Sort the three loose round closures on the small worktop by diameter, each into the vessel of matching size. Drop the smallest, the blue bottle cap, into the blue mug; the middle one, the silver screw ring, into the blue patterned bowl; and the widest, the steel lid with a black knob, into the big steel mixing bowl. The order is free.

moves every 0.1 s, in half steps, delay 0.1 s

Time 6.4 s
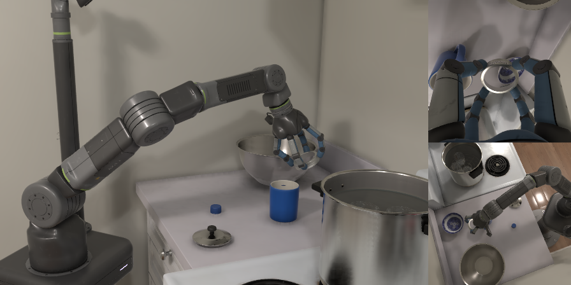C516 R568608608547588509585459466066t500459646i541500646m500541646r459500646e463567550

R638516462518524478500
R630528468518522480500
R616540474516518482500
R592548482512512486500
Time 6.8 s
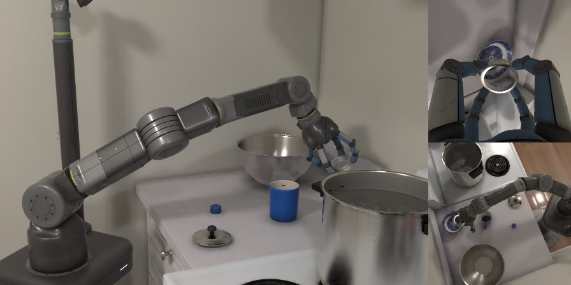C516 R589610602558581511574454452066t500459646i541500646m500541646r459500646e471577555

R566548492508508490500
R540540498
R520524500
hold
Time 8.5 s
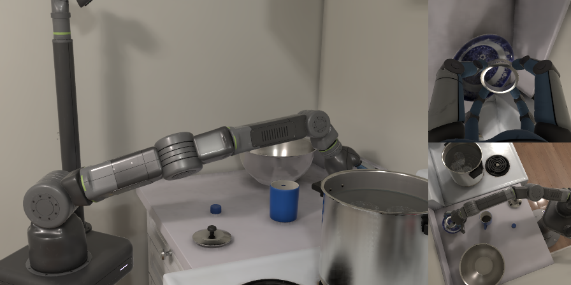C516 R604629600562578511570452447066t500459646i541500646m500541646r459500646e480593563

R498498500t500506499i491500498m500491498r509500498
R498496500t500499500i499500500m500499500r501500500
R496492498i501500500m500501500r499500500
R496492500t500499500i501500500m500501500r499500500
R496492498t500498500i502500500m500502500r498500500
Rt500498500i502500500m500503500r498500500
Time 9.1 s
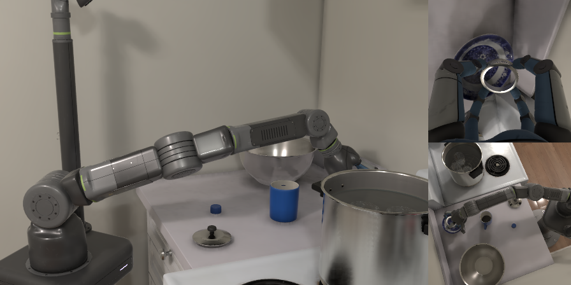C516 R604628600562578511570452447070t500457646i543500646m500543646r457500646e480593563

Rt500494500i506500500m500506500r494500500
hold
hold
Rm500502500
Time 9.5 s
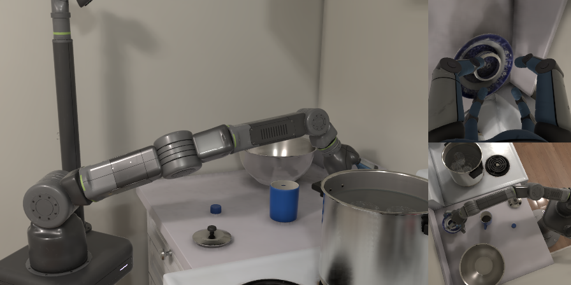C516 R603627600562578511570452447080t500452646i547500646m500548646r453500646e479592562

R500498500t500502500i498500500m500498500r502500500
R492486500t500508500i492500500m500492500r508500500
R480470498500500502500t500512500i488500500m500488500r512500500
R456450498500500506500t500511500i488500500m500488500r512500500
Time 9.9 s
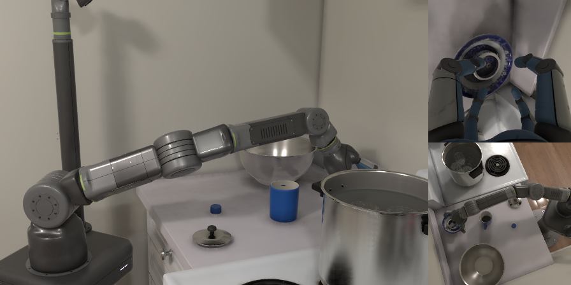C516 R603627600562578511570452447077t500454646i546500646m500546646r454500646e479592562

R432438498500500510500t500511500i489500500m500489500r511500500
R404432498498500516500t500503499i495500499m500495499r505500499
R382438498496500520500t500500501i499500500m500499500r501500500
R366450500494500524500t500500501i499500500m500499500r501500500
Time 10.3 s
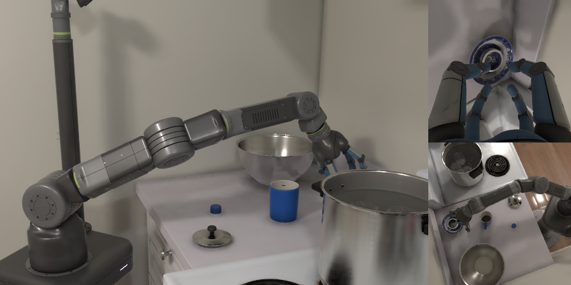C516 R592617600558581511572456447051t500466646i533500646m500533646r467500646e475583556

R358462502494500528500t500506499i492500498m500492498r508500498e434418456
R354474504494500530500t500502500i499500501m500500501r501500501
R350482506494500532500t500503499i498500500m500498500r502500500
R350492506494500532500t500507498i493500498m500492498r508500498
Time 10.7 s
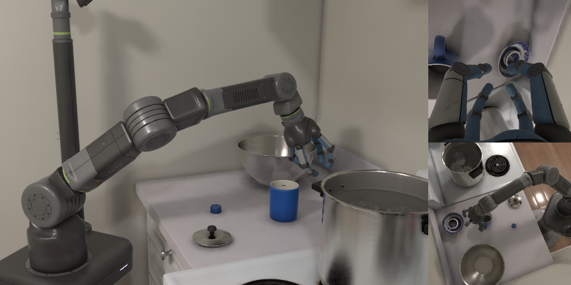C516 R569611600546588508578465448046t500469646i530500646m500531646r470500646e465569548

R350498506494500532500t500500501i501500500m500500501r500501500
R350506506494500532500t500498501i502500501m500502501
R352514506494500532500
R352522506494500532500
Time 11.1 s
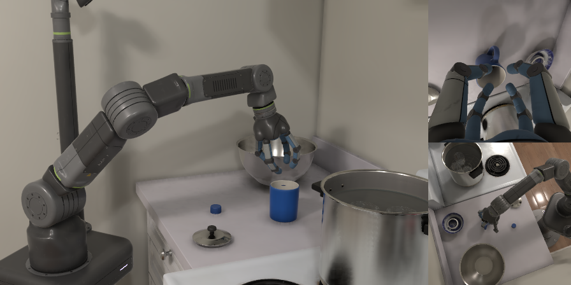C516 R545610601531595505583476449044t500470646i530500646m500529646r471500646e454560543

R354528506494500534500
R356538506494500534500
R362548508496500532500
R376558506496500528500e462482488
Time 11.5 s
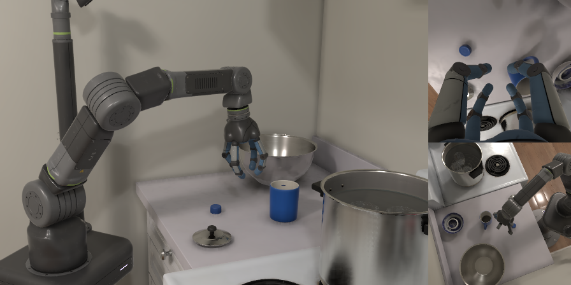C516 R521615602514599502586489449045t500469647i530500646m500530646r470500646e445555540

R396566506496500524500
R426564504496500518500
R454558502
R478540502500500506500
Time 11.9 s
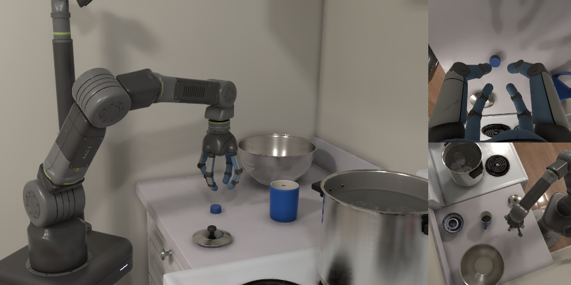C516 R506624603503600500586498450045t500469647i530500646m500530646r470500646e440552538

R492522500
hold
hold
hold
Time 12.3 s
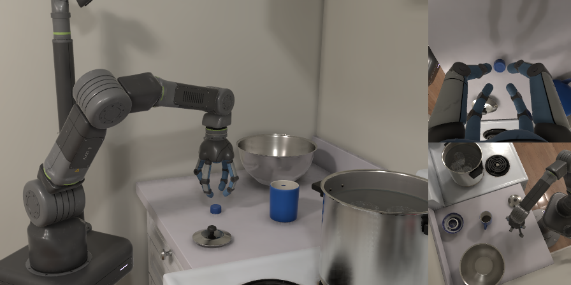C516 R503629603500600500586500450045t500469647i530500646m500530646r470500646e441553538

R500516498
R500534498
R500552498
R500558498
R500552498
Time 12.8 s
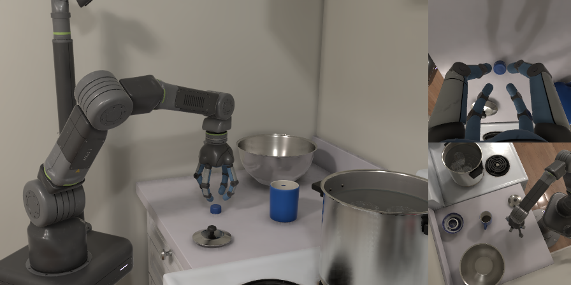C516 R503632603500600500586500450045t500469647i530500646m500530646r470500646e442554537

R500542500
hold
R500512500
hold
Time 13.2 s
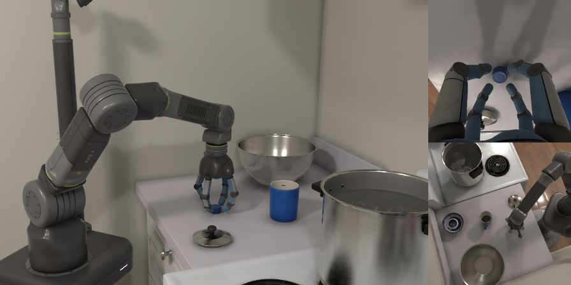C516 R503640603500600500586500450045t500469647i530500646m500530646r470500646e444555537

hold
hold
R500502500t500503500i498500500m500497500r502500500
R500506500t500508500i492500500m500492500r507500500
Rt500512500i488500500m500488500r511500500
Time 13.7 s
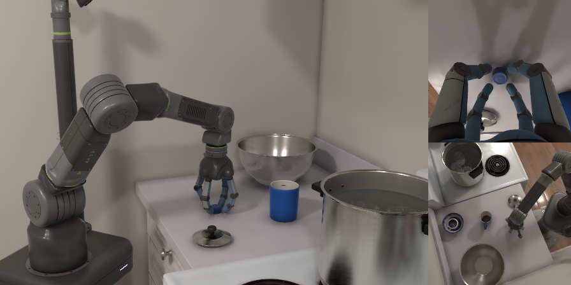C516 R503641603500600500586500450042t500471647i529500646m500529647r471500646e444555536

Rt500508500i492500500m500492500r508500500
Rt500504498i494500497m500494497r506500498
Rt500506497i490500495m500490495r509500496
Rt500509495i487500493m500486493r513500494
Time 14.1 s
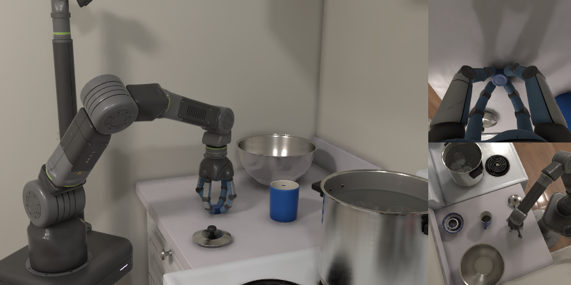C516 R503642603500600500586500450028t500479646i522500646m500522646r478500646e445556536

hold
R502494500r512500494
R502482500i487500495m501486494r513500494
R510462498t500509496
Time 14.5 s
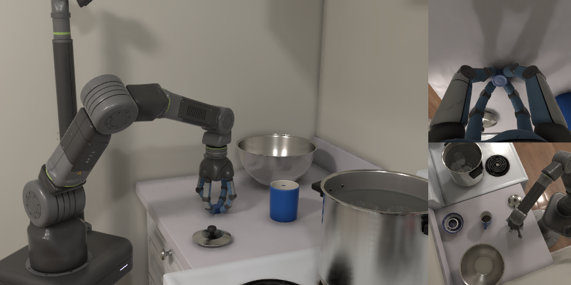C516 R503642603500600500586500450026t500480646i521500645m499521646r479500646e445556536

R520444496e492492508
R540426492
R560414488
R580412486
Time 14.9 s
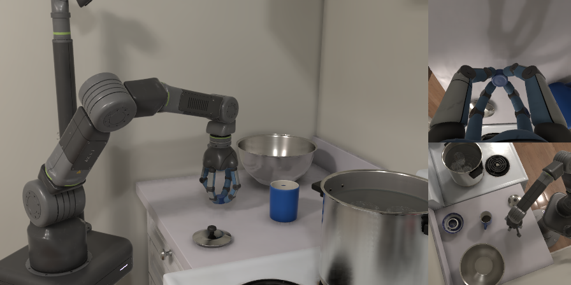C516 R506634602500600500586500450026t500480646i521499646m500521646r479501646e444555537

R592414482
R600422480i487502494r513499494
R606428478
R610434478
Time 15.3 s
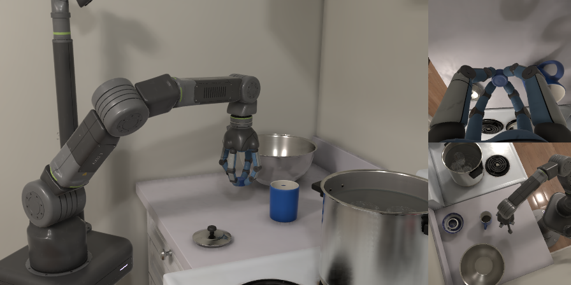C516 R522619599500600500586500450026t500480646i521499646m500521646r479501646e450558540

R616440476
R614454478
R608472478
R588494482
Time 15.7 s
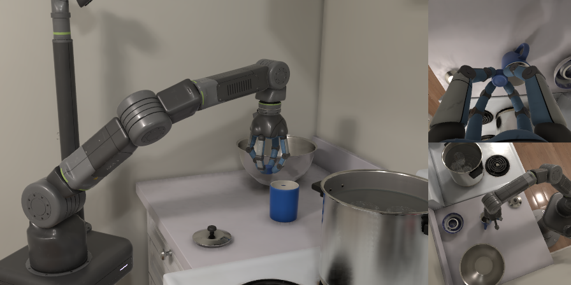C516 R540610596499600500586501450026t500480646i521500646m500521646r479501646e462566548

R560516486
R534522492
R516518496
hold
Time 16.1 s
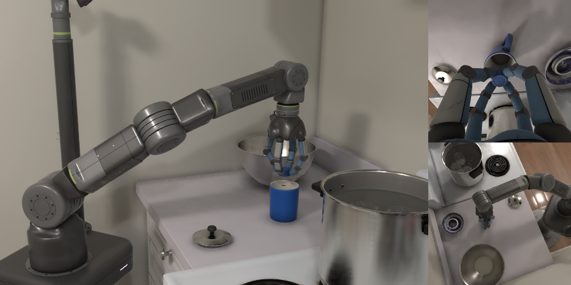C516 R549611593499600500586501449026t500480646i521500646m500521646r479501646e470574556

hold
hold
hold
R500520500
R500538500
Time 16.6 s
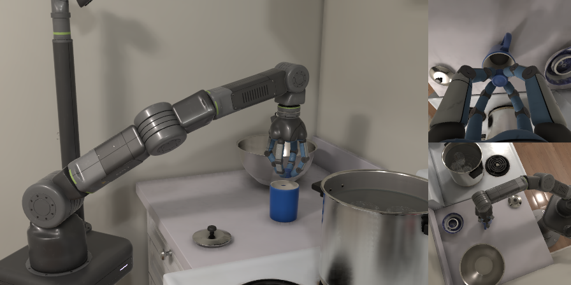C516 R550612593500600500586500449026t500480646i521500646m500521646r479501646e470574556

R500548500
R500540500
R498526502m502486493r513498494
hold
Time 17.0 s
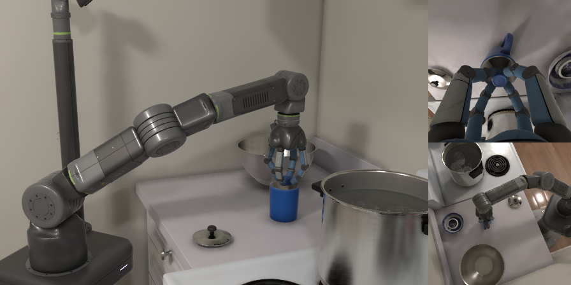C516 R550618593500600500586500449026t500480646i521500646m500521646r479501646e470575553

R500504500
hold
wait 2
R500498500t500505498i493501497m501493497r506499497
R500494500t500501500i499500500m500499500r501500500
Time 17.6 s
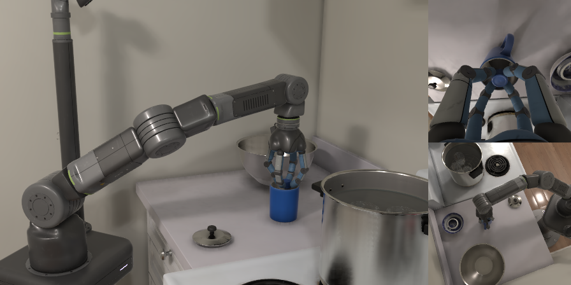C516 R550620593500600500586500449026t500479646i521500646m500521646r479500646e470575553

R500492500t500499500i501500500m500501500r499500500
R500490500t500498500i502500500m500501500r499500500
Rt500498500i502500500m500502500r498500500
Rt500498500
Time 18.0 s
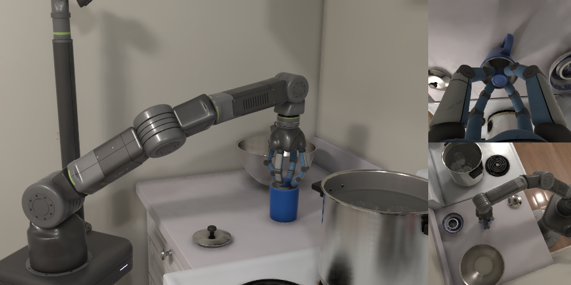C516 R550619593500600500586500449030t500478646i523499646m499523646r477500646e470575553

hold
Rt500498500i502500500m500501500r499500500
Rm500501500r498500500
Rm500502500
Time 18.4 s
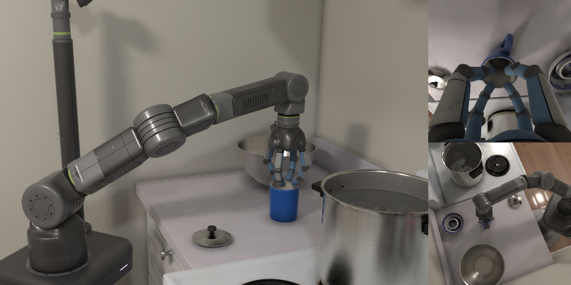C516 R550618593500600500586500449035t500475646i525499646m499525646r475500646e470575553

R496492498t500499500i501501500
R490478494
R474466482
R454462466
R430466450
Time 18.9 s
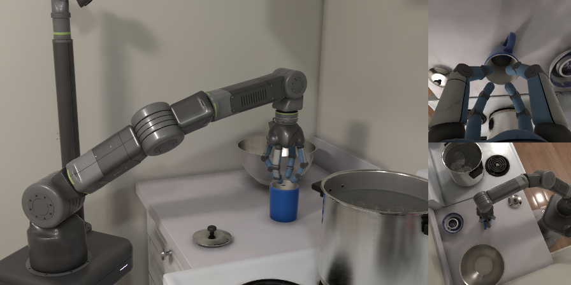C516 R547615592500600500586500449037t500474646i526500646m499526646r474500646e469573552

R410478436
R396490428e394428412
R390502424
R390510422
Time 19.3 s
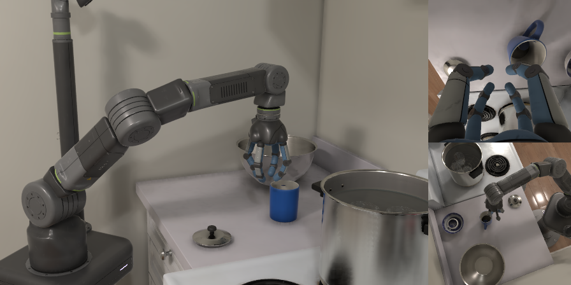C516 R536611584500600500586500450037t500474646i526500646m499526646r474500646e457564540

R390518422
R390524422
R392532424e388482434
R398540428e400498432
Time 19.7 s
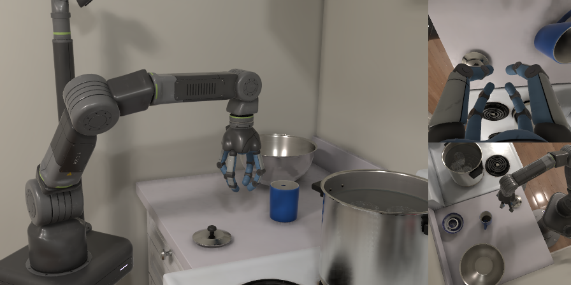C516 R518613571501600500586499450037t500474646i526500646m499526646r474500646e437554529

R412546436
R432548450
R454548466
R474538482
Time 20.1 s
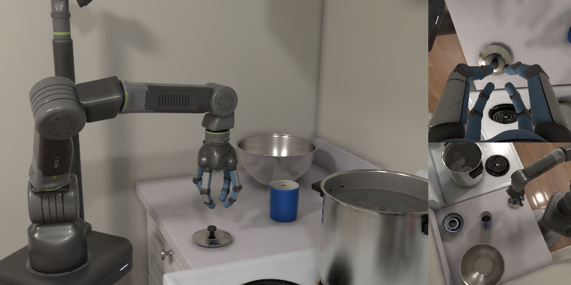C516 R503621560500600500586500450037t500474646i526500646m499526646r474500646e422554519

R488524492
hold
hold
hold
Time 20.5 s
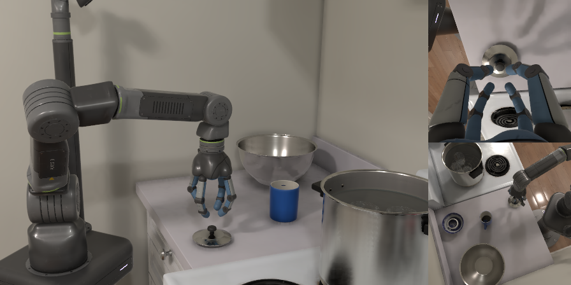C516 R500625559500600500586500450037t500474646i526500646m499526646r474500646e419555517

hold
R500518498
R502536498
R500554498
R500558498e510504498
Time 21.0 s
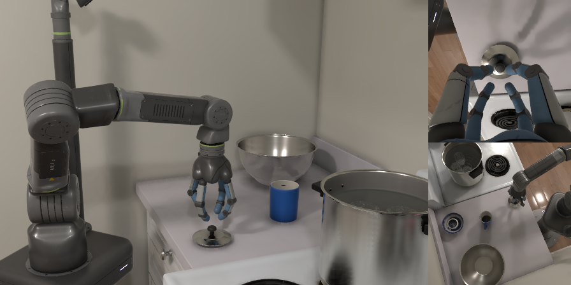C516 R500627558500600500586500449037t500474646i526500646m499526646r474500646e419556516

R500552498
R500540500
R500524500
hold
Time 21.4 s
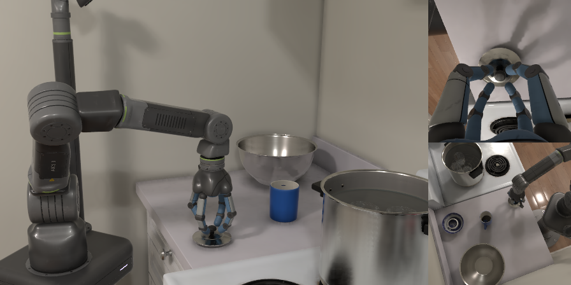C516 R500635558500600500586500450037t500474646i526500646m499526646r474500646e421556516

hold
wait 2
R500502500t500505500i495500500m501495500r504500500
R500506500t500511500i489500500m501489500r510500500
Rt500512500i488500500m500488500r511500500
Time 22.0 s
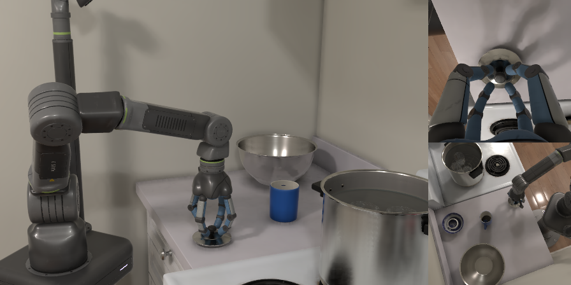C516 R500637558500600500586500450035t500475647i525500646m500526646r475500646e421556516

Rt500501500i497500500m500497500r503500500
Rt500503497i493500496m500493496r506500497
Rt500508494i487500491m500486491r512500492
Rt500510494i485500491m500485491r514500492
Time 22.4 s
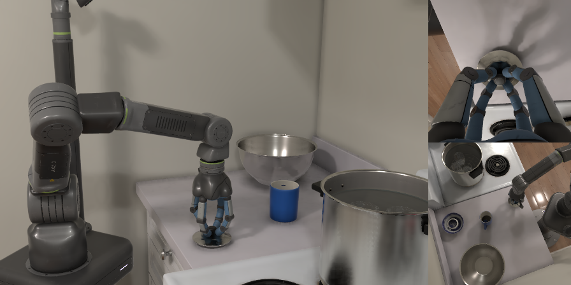C516 R500638558500600500586500450021t500482646i518500647m500518647r482500646e421557516

Ri487500493m500487493r512500493
R500492502m501488494
R502478504
R506458512
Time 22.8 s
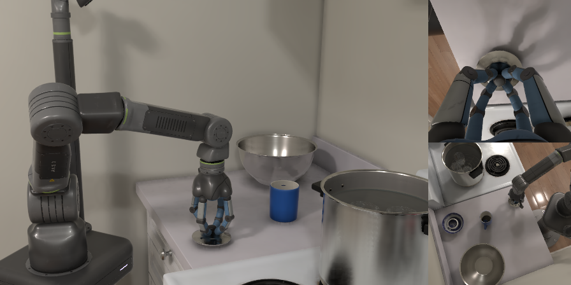C516 R500638558500600500586500450017t500483645i517500645m500517645r483500644e421557516

R512436526502500498500
R520418548502500496500
R530408572504500494500e522480540
R540408594506500492500t500509496i486500493m501487493r512501494e536478552
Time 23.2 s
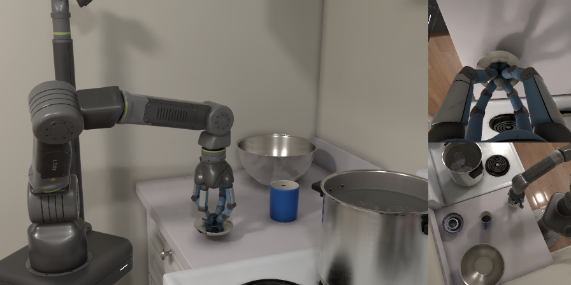C516 R501631560501600501586500450017t500483645i517500645m500517645r483500644e422556517

R548412610506500492500t500511494i484500491m501484491r515501492e546480560
R552420618508500490500t500512494i482499490m501482490r517501491e564494552
R552428624508500490500t500513493i481499489m501481489r518500490e576506546
R554438626508500488500
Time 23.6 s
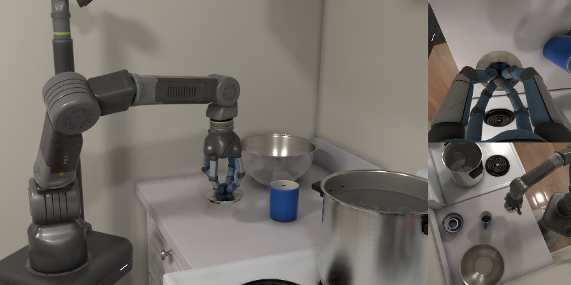C516 R509615577505600504586497449017t500484645i516500645m500516645r483500644e429553526

R554444630508500488500i481500489
R556450632508500488500
R556454634508500488500
R558460634508500488500
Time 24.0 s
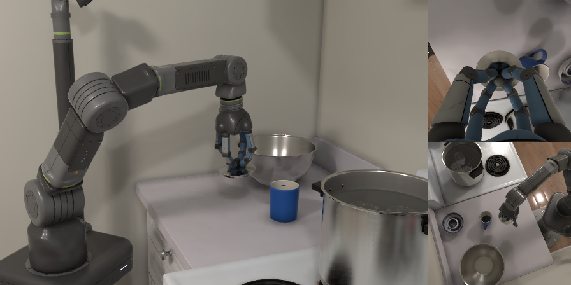C516 R518605598511599508586494449017t500484645i516500645m500516644r483500644e441554535

R558464636508500488500
R558470638508500488500
R558474640508500488500
R560482640510500486500
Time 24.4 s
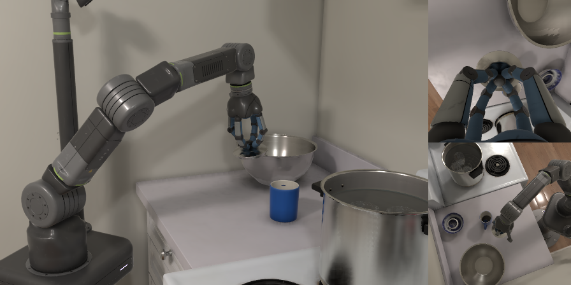C516 R528599619517598512585492449017t500484645i516500645m500516644r483500644e453558549

R560488640510500486500
R560500640510500486500
R560510640508500486500
R556526630508500488500
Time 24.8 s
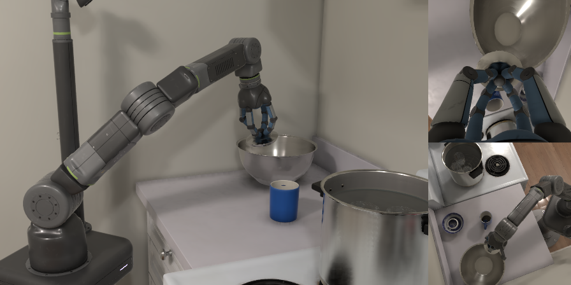C516 R536597639522596516585489448017t500484645i516500645m500516644r483500644e463565568

R550542614506500490500
R540552586506500492500
R530554556
R518544530t500511494i485499492m502485492r514500493
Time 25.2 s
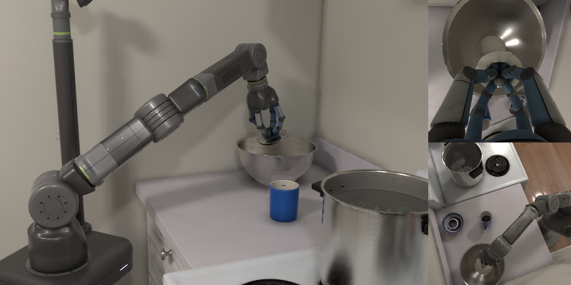C516 R546602661528594520584486448017t500484645i516500645m500516644r483500644e466577589

Rt500509495i488499494m502489494r511500495
R504512506500498498500
Rt500509496
hold
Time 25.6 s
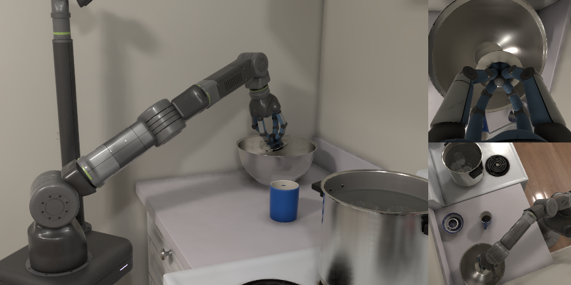C516 R548608665529593521584485447017t500484645i516500645m500516645r483500644e467579592

hold
R504514502
R506532504500500502500
R510556506496500504500
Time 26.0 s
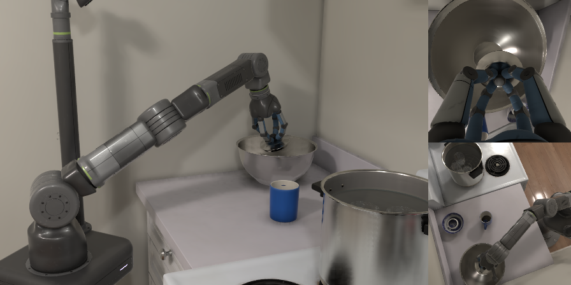C516 R549608665530593521584485448017t500484645i516500645m500517645r483500644e467579592

R510572508494500508500
R508584508494500510500
R508588506494502510500
R506580504
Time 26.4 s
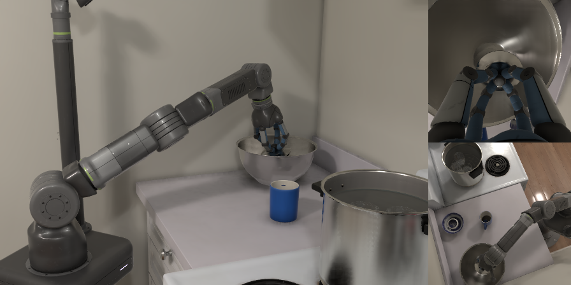C516 R550618666527595519585486448017t500484645i516500645m500517645r483500644e469584594

R504568506496500504500
R502550504
R502534502
R502520500
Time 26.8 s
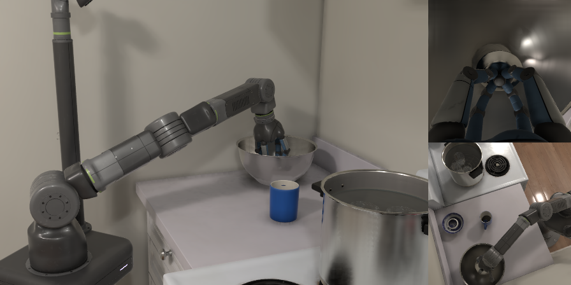C516 R551630667524596517585488448017t500484645i516500645m500517645r483500644e471589594

hold
hold
R500500500
hold
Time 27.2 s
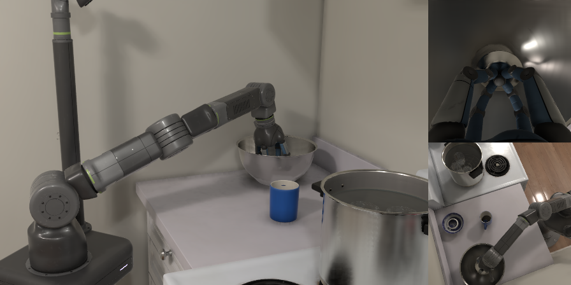C516 R551633667524596516585488448017t500484645i516500645m500517645r483500644e472589593

hold
R500496500t500505498i494500498m501494498r506500498
Rt500501500i499500500m500499500r501500500
R498492500t500499500i501500500m500501500r499500500
R498490500t500499499i501500499m500501499r499500499
R496476502t500498499i502500499m500502499r498500499
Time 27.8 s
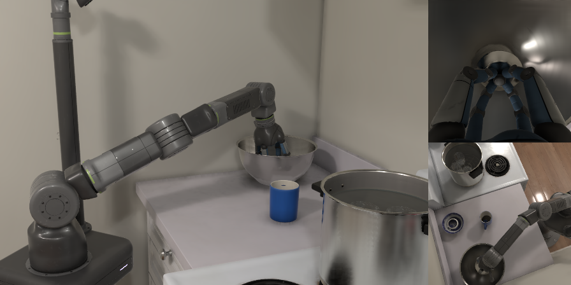C516 R551632667524596516585488448020t500482646i518500646m500518645r482500645e472589593

R494462504502500498500t500497500i502500500m500502500r497500500
R490436506502500496500t500492501i507500501m500507501r492500501
R482416506504500494500i507500501m500507501
R474396500504500494500t500495501i506500501m500506501r494500501
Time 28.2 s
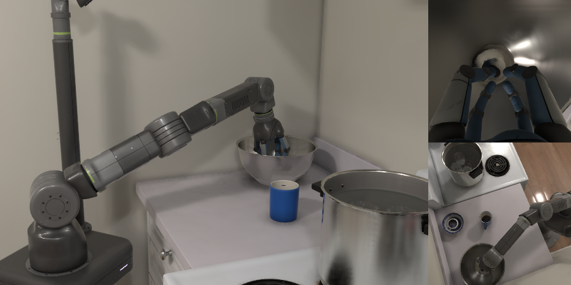C516 R550627667524595517585488448027t500478646i521500645m500521645r478500645e471587594

R464386488504500494500t500497501i504500501m500504501r497500501
R456384474
R450384462500500500500t500499500r499500501
R446388452498500502500
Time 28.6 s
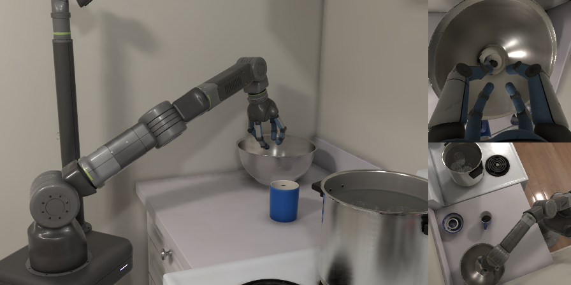C516 R546610666528594519584486448039t500472647i527500647m500527646r473500646e467580592

R446392446498500504500
R450402448498500504500
R456414454498500506500
R466432466
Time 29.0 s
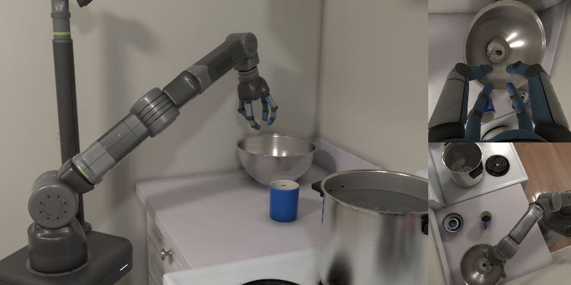C516 R537592658527595518584486448040t500472646i528500647m500528646r472500647e463570586

R476450478
R486470488498500502500
hold
hold
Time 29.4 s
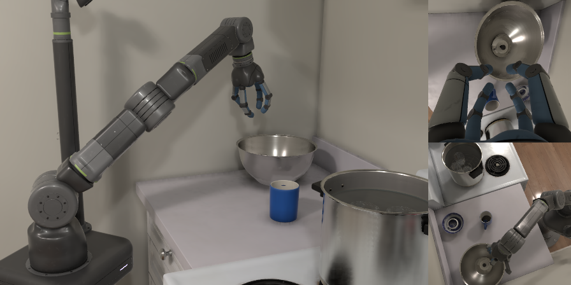C516 R532583654524595518585488448040t500472646i528500647m500528646r472500647e461567585

hold
hold
hold
hold
